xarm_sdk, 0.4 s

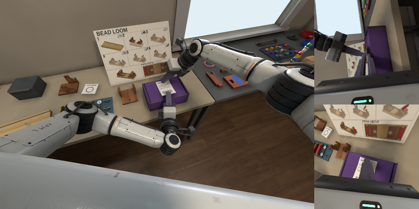R 634 48 892, 17 51 -85, 55 -76 -34, 0. L 532 12 892, 98 10 -16, -16 -7 -99, 8. Base. Head 8 55. Camera 141 10 1357, 57 8 -81, 15 -99 0
right.set_servo_cartesian([634.5, 48.3, 892.4, -157.8, -24.1, 26.2])
right.set_gripper_position(0)
left.set_servo_cartesian([531.8, 11.6, 891.9, -99.4, -3.2, -83.5])
left.set_gripper_position(55)
base.move(0.0, 0.0, 0.0)
head.move(8.4, 54.6)

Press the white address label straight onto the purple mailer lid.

right.set_servo_cartesian([633.6, 48.2, 892.2, -157.8, -23.8, 26.2])
right.set_gripper_position(14)
left.set_servo_cartesian([501.0, 31.1, 915.0, -99.5, -3.2, -83.5])
left.set_gripper_position(61)
